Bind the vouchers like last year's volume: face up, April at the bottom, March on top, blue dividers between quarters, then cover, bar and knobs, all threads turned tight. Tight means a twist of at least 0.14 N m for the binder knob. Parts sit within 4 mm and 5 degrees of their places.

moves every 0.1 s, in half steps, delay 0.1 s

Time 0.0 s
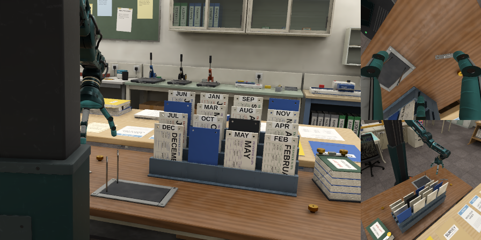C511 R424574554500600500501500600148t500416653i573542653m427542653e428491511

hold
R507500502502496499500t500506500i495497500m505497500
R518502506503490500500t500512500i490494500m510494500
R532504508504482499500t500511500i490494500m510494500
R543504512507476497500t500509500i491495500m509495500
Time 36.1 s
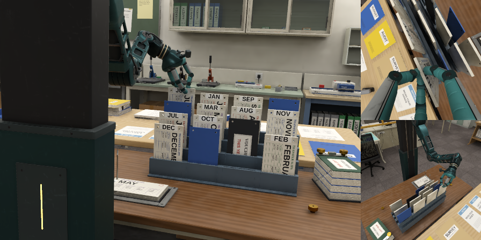C511 R504538609546589496414543472001t500493651i513507652m495503651e452520546

R500496500
hold
hold
hold
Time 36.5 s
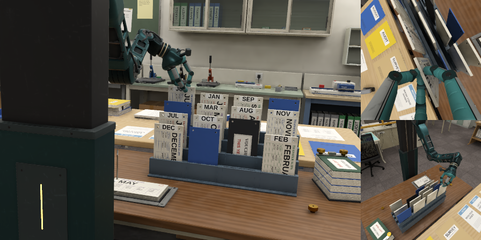C511 R504538609546589496414543472001t500493651i513507652m495503651e452519546

R500482500
R500462500
R500444500
R499430498
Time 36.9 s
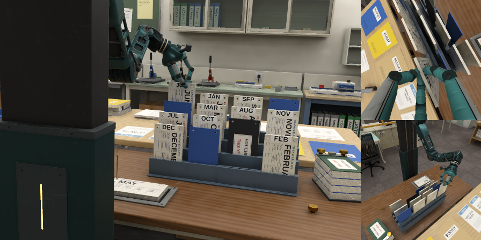C511 R504532609546589496414543472001t500493651i513507652m495503651e452518547

R489410496497500497500
R475398492495498494500
R456392484490496488500
R440398476483494483500
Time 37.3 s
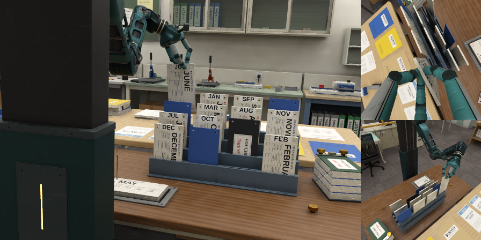C511 R501513608549587495416545470001t500494650i513507652m495503651e451512553

R422432463476490476500
R409476450471486470500
R411528443468484467500
R420566439465482466500
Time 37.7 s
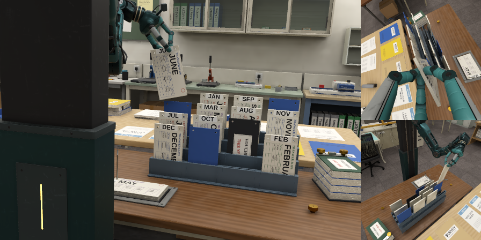C511 R484501599565574486429553454001t500494650i513507652m495503651e440512554

R432588434462480469500
R442594431463480473500
R449596430464478475500
R451596429463476476500
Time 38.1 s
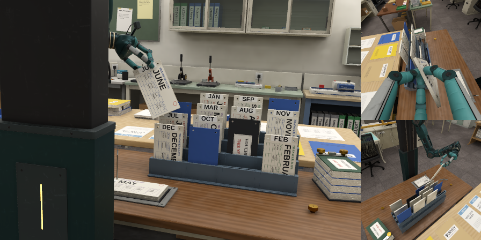C511 R470519585582553480450552431001t500494650i513507652m495503651e432527532

R455594428460476479500
R458590429460476479500
R461586429461476480500
R464586429461476483500
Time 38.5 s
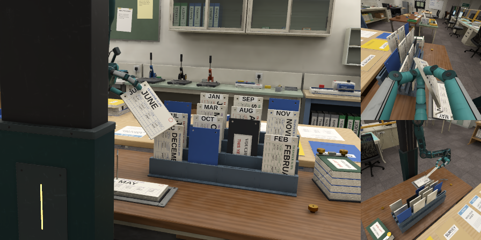C511 R460538570593532484473535410001t500494650i513507652m495503651e435535509

R465584431459476484500
R466582432458476483500
R470578434458476483500
R471576439459478484500
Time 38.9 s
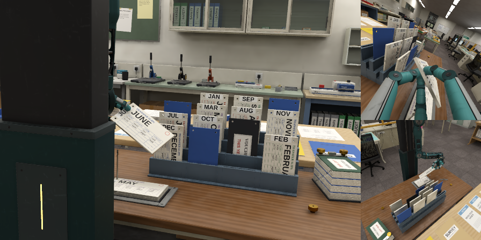C511 R453556555599515496494509401001t500494650i513507652m495503651e441536496

R473572444457478485500
R476566448456478487500
R482558455457482488500
R485550466461484490500
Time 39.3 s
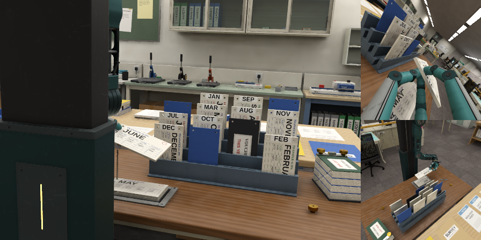C511 R448570544599504511511478403001t500494650i513507652m495503651e446536493

R489544480467488494500
R494542489471490495500
R497540497480494498500
R499536498489498499500
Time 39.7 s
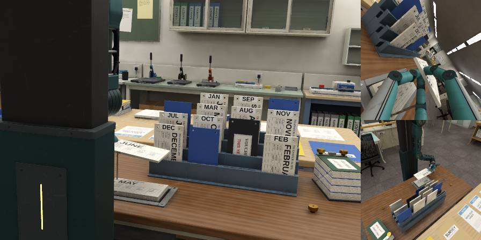C511 R446580540598502520518455412001t500494650i513507652m495503651e446536493

R500522500
hold
hold
hold
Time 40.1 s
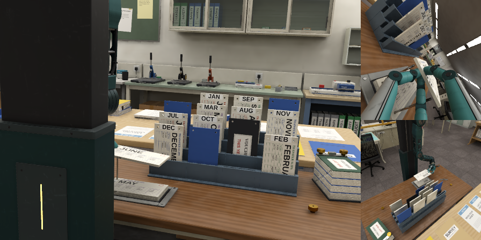C511 R446584540598502520519453414001t500494650i513507652m495503651e444536494

R500500500
R498502501500498500500
R496506501500496500500
R496508501
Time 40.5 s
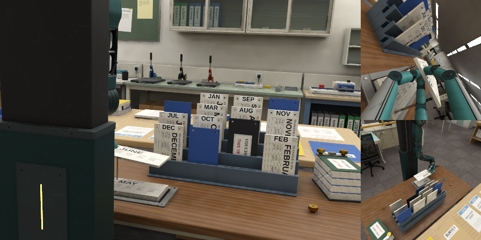C511 R446584540598503521520453414001t500494650i513507652m495503651e444536494

R498510501500498500500
R500510500501500504500
R500508500502500506500
R500504500502500506500
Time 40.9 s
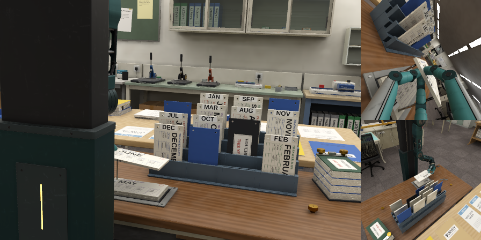C511 R446586540598504522521454414001t500494650i513507652m495503651e443536494

hold
R500500500
R500500500499500498500
R500502500
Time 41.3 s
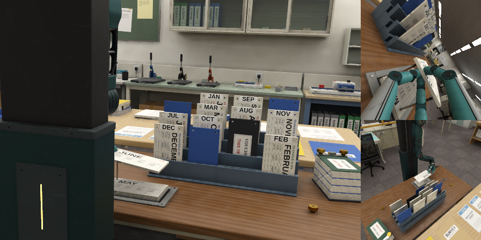C511 R446587540597506522522455413001t500494650i513507652m495503651e444536494

R500514500500500500500
R500526500
R500536500500500503500
R500544500501500504500
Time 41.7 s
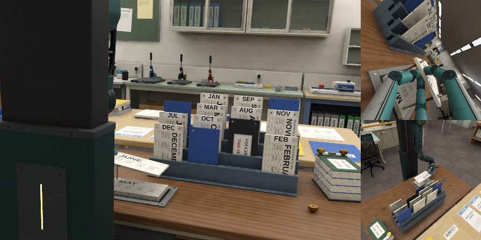C511 R446590541597506522522455413001t500494650i513507652m495503651e442536495

R500546500
R500546500500500503500
R500542500501500504500
R500536500501500507500
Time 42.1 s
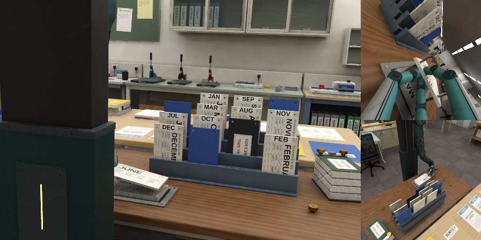C511 R446600541597508522523456413001t500494650i513507652m495503651e433536498

R500522500503500510500
R500510500502500512500
R502502499502500509500
R502502499
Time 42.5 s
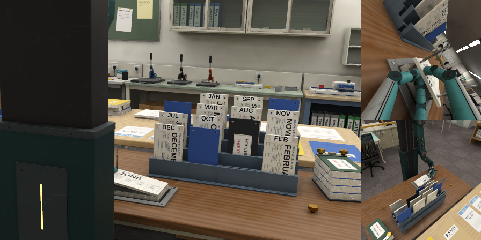C511 R446604541596514522526459413001t500493650i513507652m495503651e430535499

hold
hold
R488502504501500502500t500516490i475485482m522487482
R475498507503500503500t500505496i486492491m509495492
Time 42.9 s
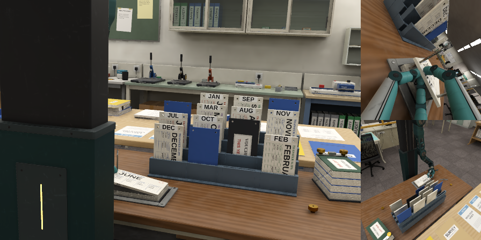C511 R446604541596515522526460412001t500493650i513507652m495503651e432536499

R454484514503500507500t500492501i499500499m494504500
R441466519507504512500t500487502i504502500m488507501
R455442518515512516500i506503501m489506501
R484424513523520520500m492505502
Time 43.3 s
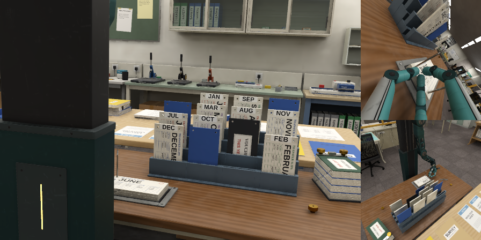C511 R437600543596521520527465410013t500484652i513507651m488507651e430535499

R519412508529526523500
R546408506533530522500
R565412507535532521500
R573420508535534521500
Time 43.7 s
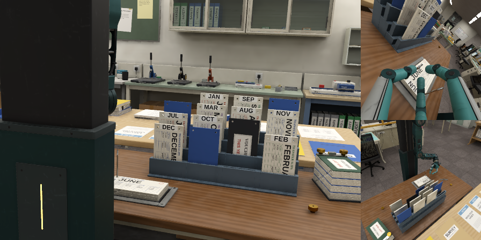C511 R442582545593535507512489401023t500480653i517510652m483510652e442536495

R581426512533534519500
R589432515535534518500
R593440517535534518500
R597444519535534518500
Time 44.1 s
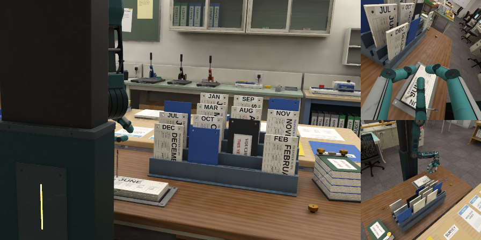C511 R459567547587550494486514402023t500480653i518510652m483510652e451536486

R600448522535534518500
R601450524535534518500
R601454524535534518500
R603458525536534520500
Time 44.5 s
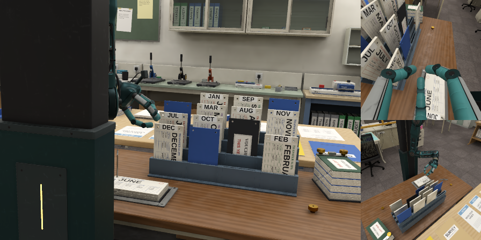C511 R480557552575565487458533415023t500480653i518510652m483510652e448535481

R605462526536534520500
R607468527535534518500
R607476527535534518500
R605488526535534518500
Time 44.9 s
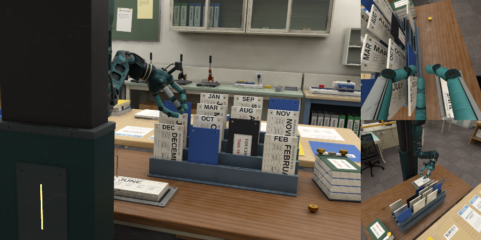C511 R502550557561579488433543440023t500480653i518510652m483510652e442536491

R601508524532532518500
R589528521530530515500
R564548515522522511500
R538560508513512507500
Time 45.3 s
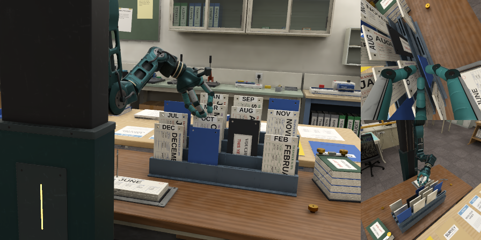C511 R521554562548588494416544467023t500480653i518510652m483510652e448536505

R517558505
R503548500
R499536498
R500526500
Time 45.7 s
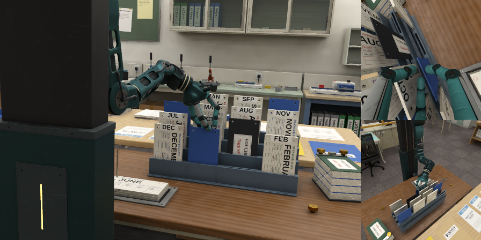C511 R524565563545589496414543472023t500480653i518510652m483510652e449535505

R500514500
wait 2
R500500500
Rt500503500i498499500m502499500
Rt500505500i496498500m504498500
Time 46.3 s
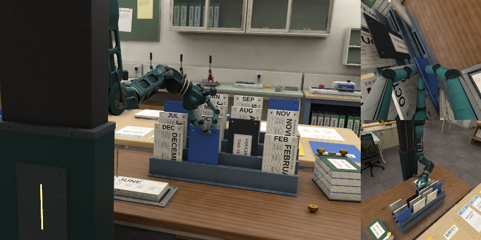C511 R524568563546589496414543472023t500480653i518510652m483510652e449536504

R503502500t500505500
Rt500505500i496498500m504497500
R500500500t500505500i496498500m504497500
Rt500505500i496498500m504497500
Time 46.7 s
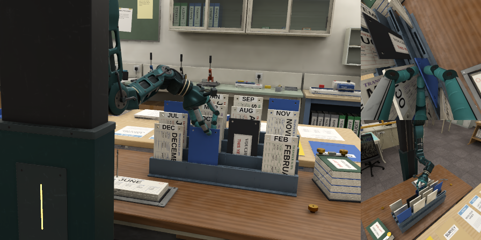C511 R525568563546589496414543472013t500486653i514508652m487508653e449536505

Rt500505500i496497500m505497500
Rt500505500i496497500m505497500
Rt500506500i499500500m505497500
Rt500503499i498499499m503498499
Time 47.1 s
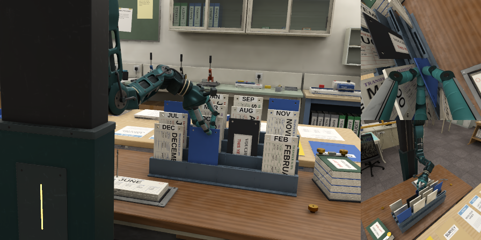C511 R524568563546589496414543472004t500491653i511506653m492505653e449536504

Rt500509494i487493492m511493492
Rt500517489i477486484m521488484
Rt500523484i470483476m527484476
Ri471483477
R500496500m526485478
R500482500t500521486i472484478
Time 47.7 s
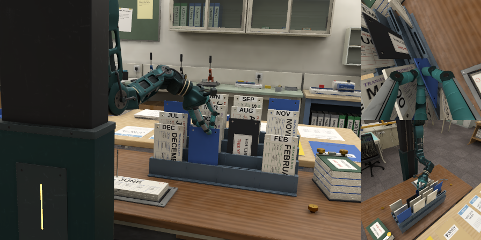C511 R524568563546589496414543472000t500494652i509505652m494503651e449536504

R500464500
R501446502
R498432501
R493418498497498497500
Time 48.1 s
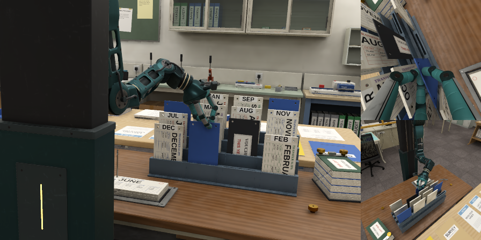C511 R525561563546589496414543472000t500494652i509505652m494503651e450535506

R485414494492494493500
R462432487481486489500
R440458479471478483500
R426486475464474478500
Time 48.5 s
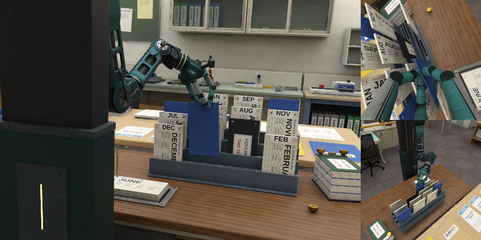C511 R521544562550586493418545464000t500494651i509505652m494503651e450535508

R422508473463472476500
R422522476463472476500
R424530476463472476500
R424536476463472476500
